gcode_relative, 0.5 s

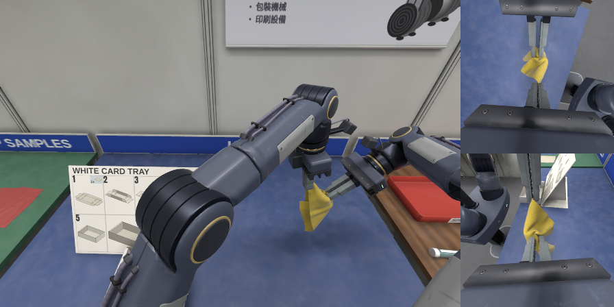R 466 -279 1065, -15 76 -64, 98 20 1, 8. L 449 -200 1117, 2 -17 -98, -99 -13 1, 1. Base. Camera 60 -2 1511, 80 0 -61, 0 -100 0

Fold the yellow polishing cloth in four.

T1 G91 G1 X-11.5 Y16.7 Z4.8 A2.7 B0.5 C-0.9 S5.3
T2 G91 G1 X-9.8 Y13.0 Z11.6 A-0.8 B-0.2 C-1.2 S0.0
